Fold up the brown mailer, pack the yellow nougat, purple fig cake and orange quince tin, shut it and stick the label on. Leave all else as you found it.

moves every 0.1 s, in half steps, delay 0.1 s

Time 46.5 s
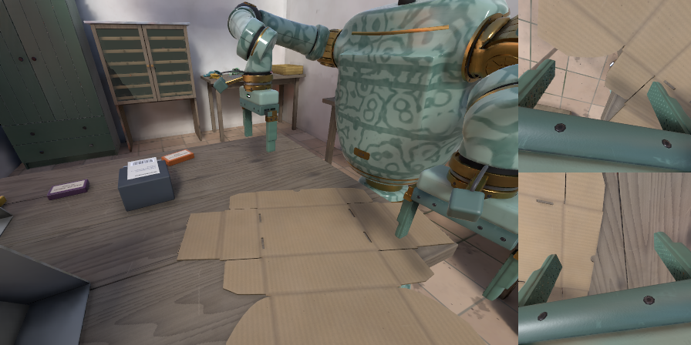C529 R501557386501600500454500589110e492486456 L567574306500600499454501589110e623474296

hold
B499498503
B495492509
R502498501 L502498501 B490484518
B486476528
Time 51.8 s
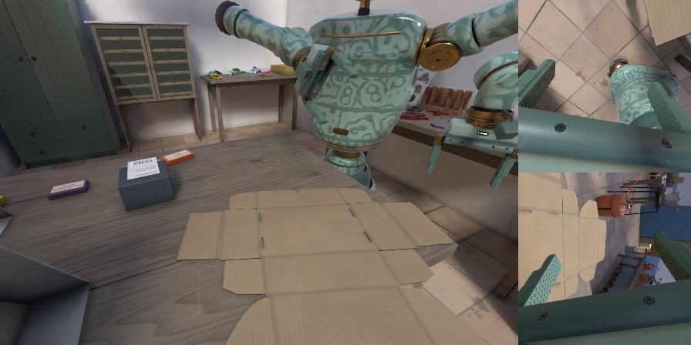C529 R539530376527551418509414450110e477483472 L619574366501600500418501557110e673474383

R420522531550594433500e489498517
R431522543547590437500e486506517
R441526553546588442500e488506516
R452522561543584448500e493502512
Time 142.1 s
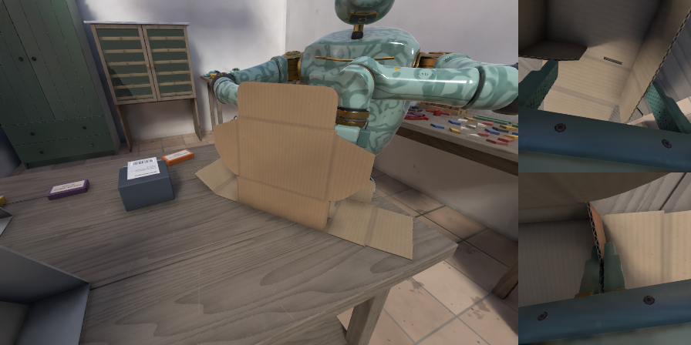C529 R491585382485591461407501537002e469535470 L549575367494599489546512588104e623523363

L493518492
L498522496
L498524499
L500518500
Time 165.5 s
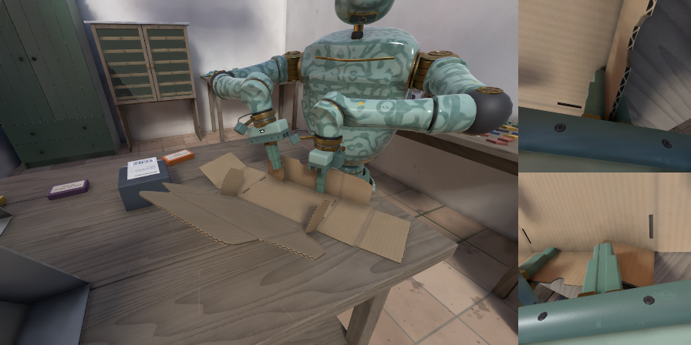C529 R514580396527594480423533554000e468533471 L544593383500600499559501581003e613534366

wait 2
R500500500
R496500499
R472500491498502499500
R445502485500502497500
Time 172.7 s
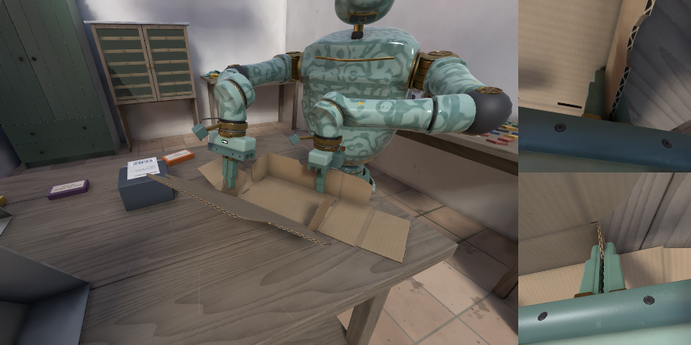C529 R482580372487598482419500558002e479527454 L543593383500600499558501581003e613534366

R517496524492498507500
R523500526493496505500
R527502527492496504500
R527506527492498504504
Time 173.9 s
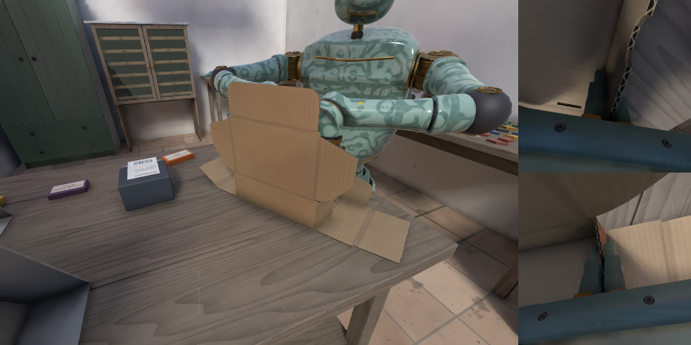C529 R490582385472587461419501559003e469530468 L543593383500600499559501580003e613534366

R509518502504498498500
hold
hold
R504518501504496498490 L502508501501500498525
L502496501501500498540
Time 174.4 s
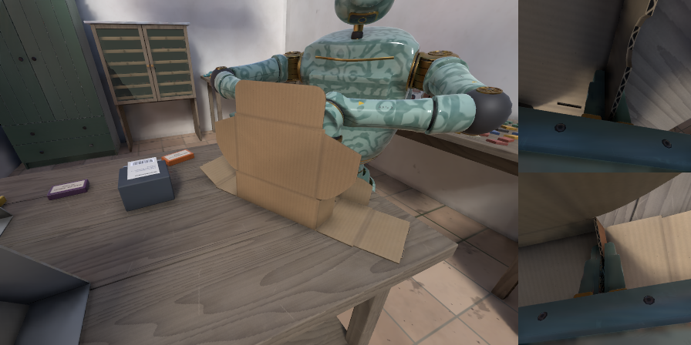C529 R490582386471587461419500559003e468530468 L543593383500600499559501581003e613534366

R503518502 L500486500500500500540
L500474500500498500540
L501456496495496503540
L505440491488494509528
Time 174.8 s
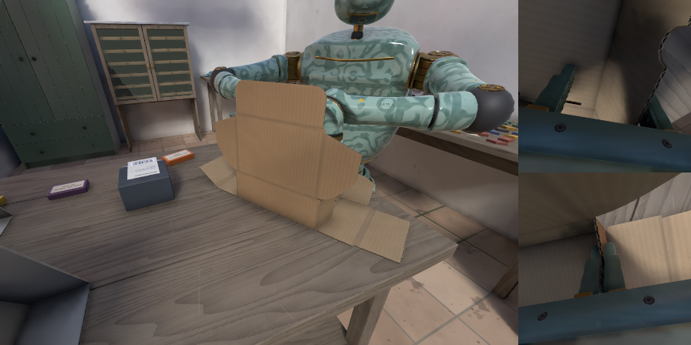C529 R490582386472587460419500559002e468530469 L544590384500600499559501581093e614530365

L515438481487494510500
L528448471487494510500
L539464460485494509500e554486489
L542478456487494507500
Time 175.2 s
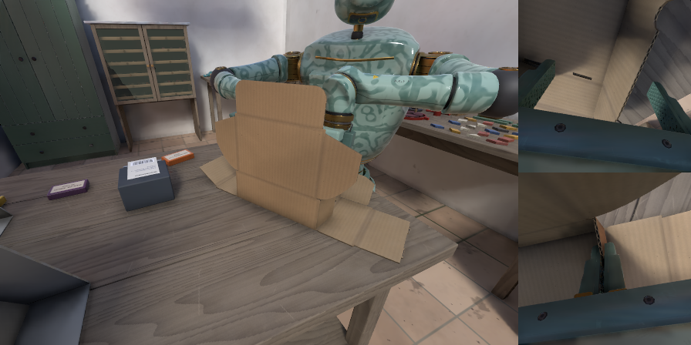C529 R490582386472587460419501559002e468530469 L548577379492599489555513583110e623524363

L528490471493496505500
L509496489498498503500
hold
hold
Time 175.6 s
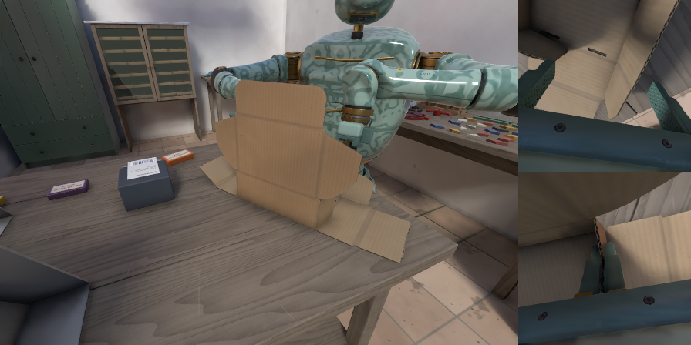C529 R490582386472587460419501559002e468530469 L553575374489598484552520583110e628524362

hold
hold
L498502499
hold
L498502499
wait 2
L493500489502500497500
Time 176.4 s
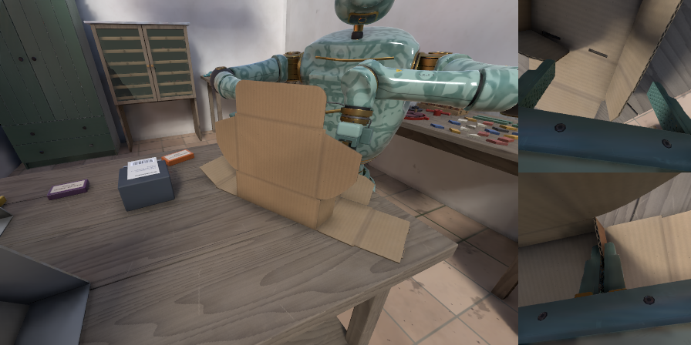C529 R490582386472587460419501559002e468530469 L553576374489598484552519583110e628524362

L488500480504500495500
L484498475505498497500
L484498475505498497500
L483498476505500497500
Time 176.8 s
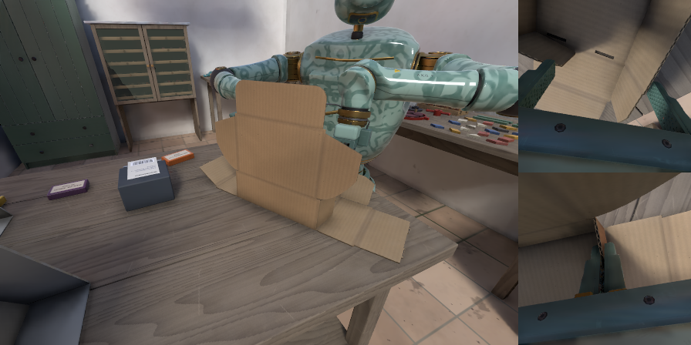C529 R490582386472587460419500559002e468530469 L550575370492599487552515584110e625524363

L484500478505500497500
L491512485
L498524493
L500536497
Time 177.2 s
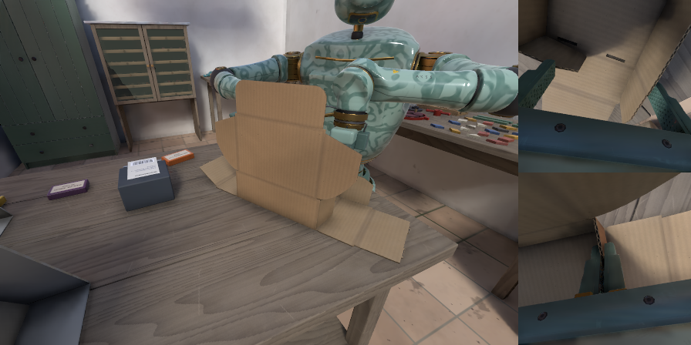C529 R490582386472587460419501559002e468530469 L548576366494599490552511585110e622525363

L498536499
L500534500
hold
hold
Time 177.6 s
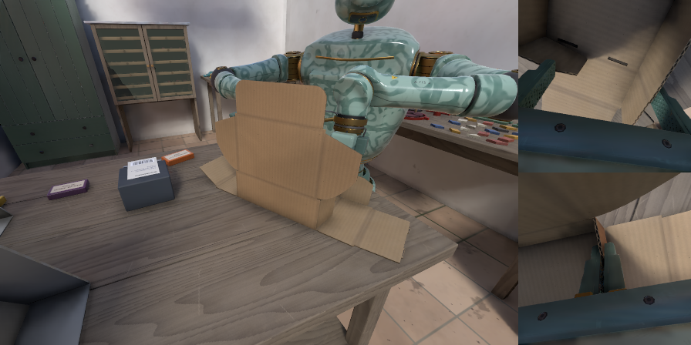C529 R490582386472587460419501559002e468530469 L548578366492599486551516584110e623526363

hold
R502508501
R500500500506500499500
R502498497504510498500
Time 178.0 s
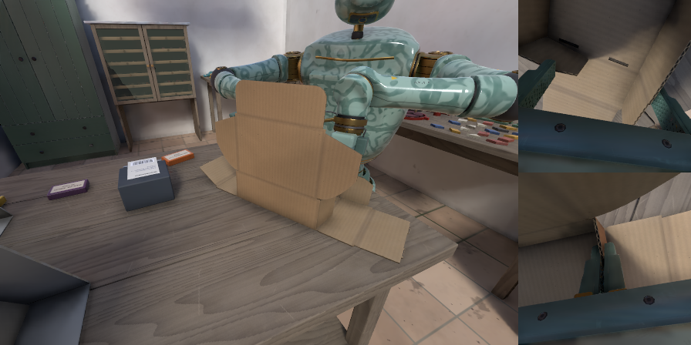C529 R491582386472587461419500559002e468530469 L548579366491598485551518584109e624527363

R505500494504522498524
R505502494503518500500
hold
hold
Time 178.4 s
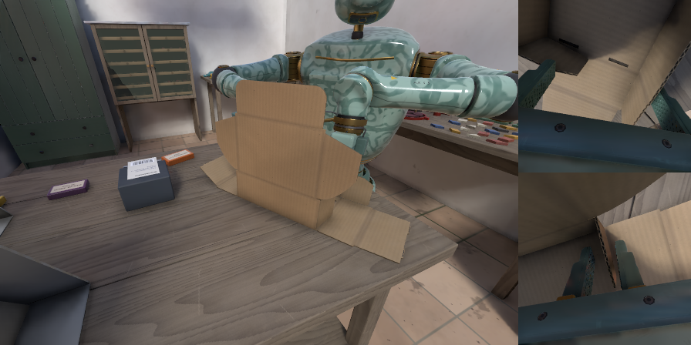C529 R492582385467588465426500568026e471529465 L547579366491598485551518584109e623527363

R500498497
R501478498501500498500
R500456503
R490438515505500497500
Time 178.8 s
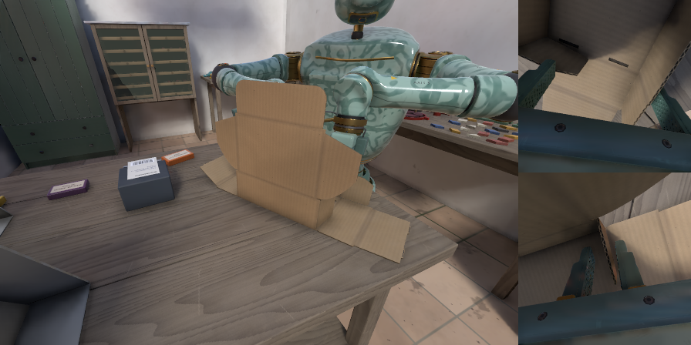C529 R492577386468588465426500567026e470526465 L547579366491598485551518584109e623527363

R477434530509498492494
R453460547514496488500
R431490563520494485490
R421508568524494483500
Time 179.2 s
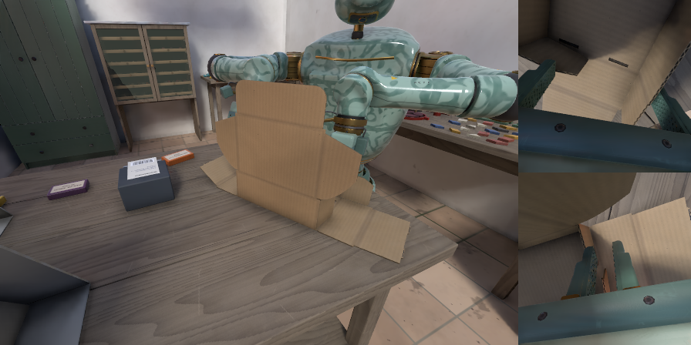C529 R485567394474592471424500566010e466520471 L547579366491598485551518584109e623527363

R420512570525494481490
R423512569525496481500
R424516568524496483500
R431534563524494483500
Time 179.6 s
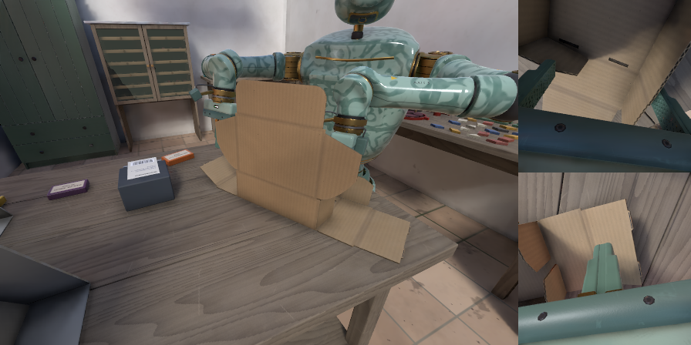C529 R467569411489599487421499562000e460521488 L547579366491598485551518584109e623527363

R444556552521494483500
R468580531518496486500
R489590511512498491500
R500562500507498498500
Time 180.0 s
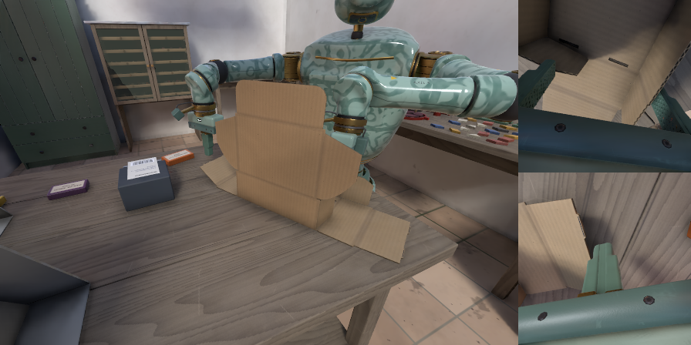C529 R460584419500600499419500559000e459528491 L547579366491598485551518584109e623527363

R500524497
R500504497500500500500
hold
R499502494
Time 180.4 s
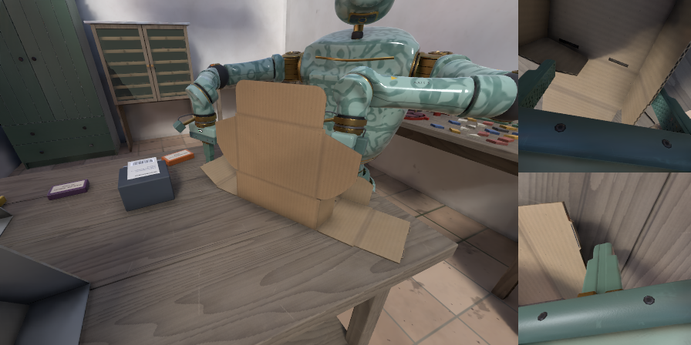C529 R460587419500600500419500558000e459529491 L547579366491598485551518584109e623527363

R507502488
R515500481
R519488479
R518478481
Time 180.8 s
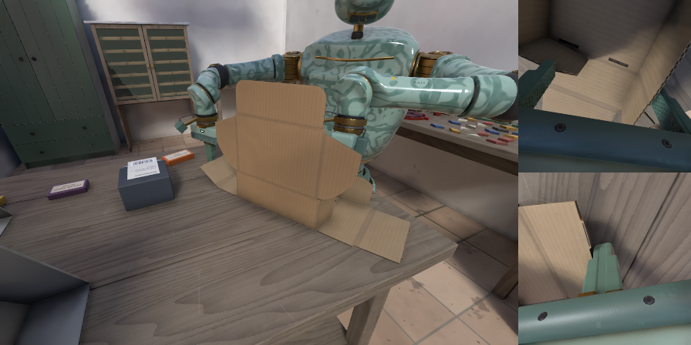C529 R463586416500600500419500559000e460528488 L547579366491598485551518584109e623527363

R519474482
R520478480
R522482479
R522484479
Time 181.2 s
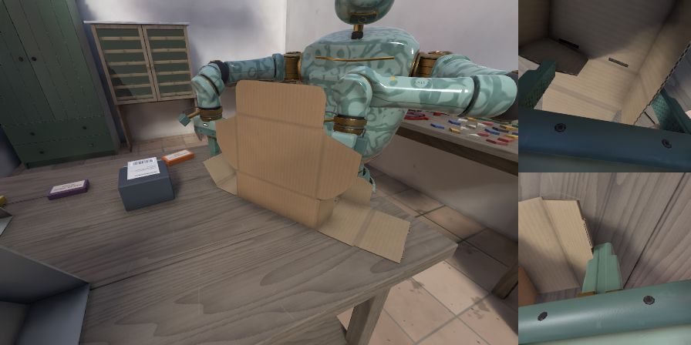C529 R467580413500600500419500559000e461525485 L547579366491598485551518584109e623527363

R523490480
R522492482
R519482482
R519470482
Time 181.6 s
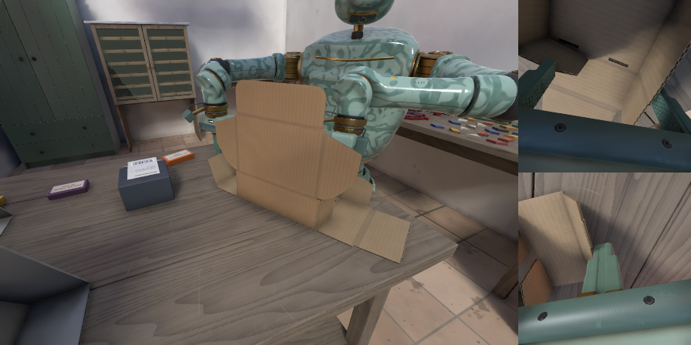C529 R472576410500600500419500558000e462523481 L547579366491598485551518584109e623527363

R520462480
R523460477498500496520
R523464477491500485500
R526468477483500476529
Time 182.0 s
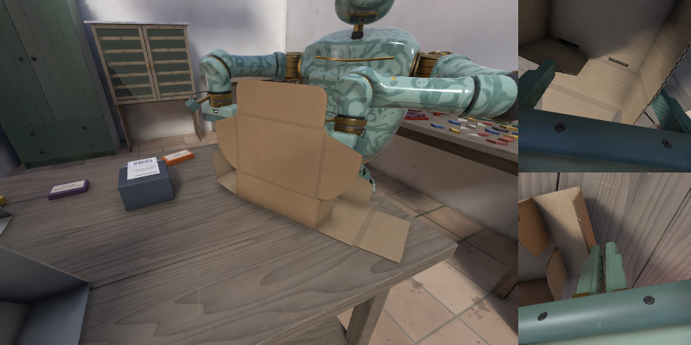C529 R476569407502600499419502558019e463519478 L548579366491598485551518584110e623527363

R532478472483500474500
R540488468483500474535
R536504470478500470500
R524516479476500466500
